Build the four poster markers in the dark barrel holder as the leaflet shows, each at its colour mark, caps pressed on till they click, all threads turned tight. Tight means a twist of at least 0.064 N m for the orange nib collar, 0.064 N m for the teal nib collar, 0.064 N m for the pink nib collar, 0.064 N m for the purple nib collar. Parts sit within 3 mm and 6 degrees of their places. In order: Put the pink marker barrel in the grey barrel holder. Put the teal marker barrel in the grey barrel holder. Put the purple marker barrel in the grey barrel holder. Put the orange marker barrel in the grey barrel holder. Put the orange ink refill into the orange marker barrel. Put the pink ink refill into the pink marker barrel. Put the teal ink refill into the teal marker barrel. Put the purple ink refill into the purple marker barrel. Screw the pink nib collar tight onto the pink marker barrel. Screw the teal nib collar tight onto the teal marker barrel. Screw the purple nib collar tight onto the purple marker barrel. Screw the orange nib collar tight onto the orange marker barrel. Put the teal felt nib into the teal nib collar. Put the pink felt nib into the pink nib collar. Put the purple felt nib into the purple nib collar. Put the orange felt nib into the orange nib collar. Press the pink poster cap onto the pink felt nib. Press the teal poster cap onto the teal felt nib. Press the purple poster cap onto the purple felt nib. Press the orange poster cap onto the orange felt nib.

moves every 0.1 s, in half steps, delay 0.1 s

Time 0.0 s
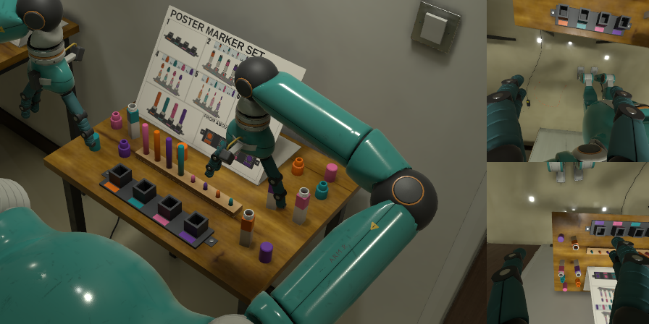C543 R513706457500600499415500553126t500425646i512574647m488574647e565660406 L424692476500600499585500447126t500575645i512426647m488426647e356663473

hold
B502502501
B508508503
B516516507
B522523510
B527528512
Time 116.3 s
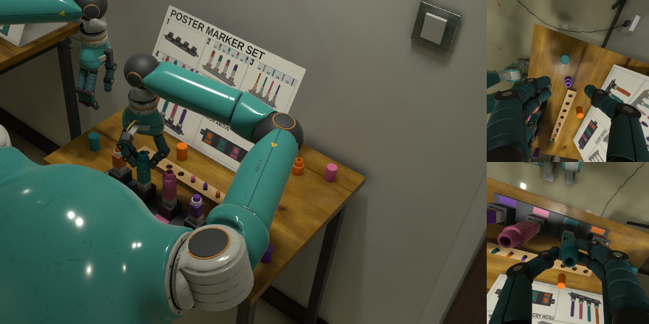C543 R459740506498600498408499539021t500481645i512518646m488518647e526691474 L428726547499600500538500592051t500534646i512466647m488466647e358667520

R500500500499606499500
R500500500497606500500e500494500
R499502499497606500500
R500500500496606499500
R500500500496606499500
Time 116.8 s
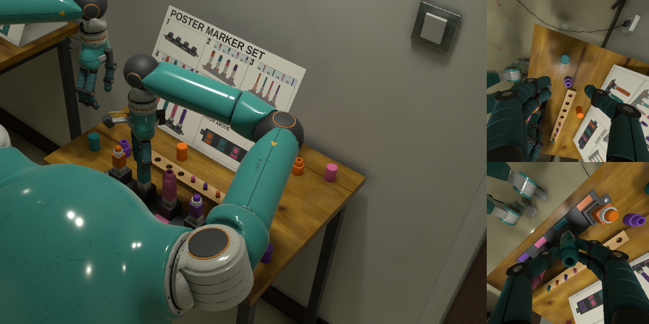C543 R459740505498600498484501599020t500481645i512518646m488518646e526690474 L427726547500600500538500592051t500534646i512466647m488466647e358667520

R500500500499606499500e500494500
R499500499499606499500
R500500500497606500500
R500500500497606500500
R500500500499606499500e500492500
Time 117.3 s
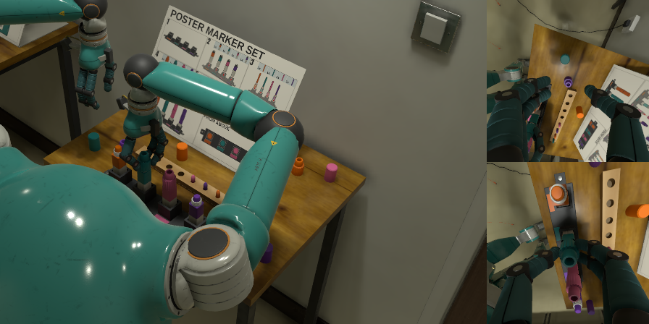C543 R459740505497600498575503566021t500481645i512518646m488518646e526689474 L427726547500600500538500592051t500534646i512466647m488466647e358667520

R499500501497604497500
R499500501497588500500
R499500499497568500500
R500500500499540499500
R500500500
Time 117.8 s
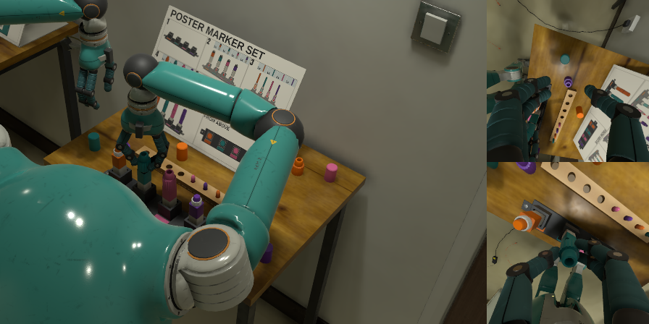C543 R459740505498600498600502491020t500481645i512518646m488518646e526689474 L428726547500600500538500592051t500534646i512466647m488466647e358667520

hold
hold
R500500500501498501500t500509497i500493498m500492498
R500500500501496501500t500503499i500498499m500497499
R500500500500494500500t500499500i500501500m500501500
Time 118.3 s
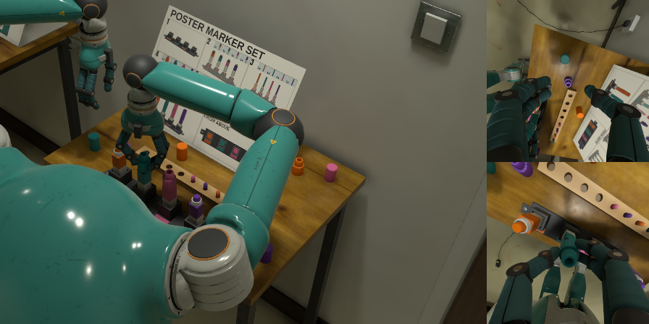C543 R459740505498600498599502489021t500481645i512518646m488518647e526688474 L427726547500600500538500592051t500534646i512466647m488466647e358667520

R500500500500488500500t500498500i500502500m500502500
R500500500500462500500t500497500i500503500m500503500e500498500
R500500500501434501500t500496500i500504500m500504500
R500500500501412501500t500496500i500504500m500505500
R501500499501398501500i500503500e500500500
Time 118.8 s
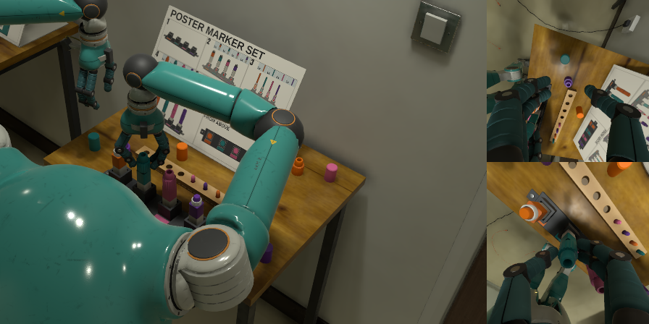C543 R459740506498600498596503527029t500476646i512522646m488522647e526689474 L427726547500600500538500592051t500534646i512466647m488466647e358668520

R500500500503392503500i500502500m500502500
R500500500504392501500
R500502500503392500500
R500500500501392501500
R501500501503392503500e500500500
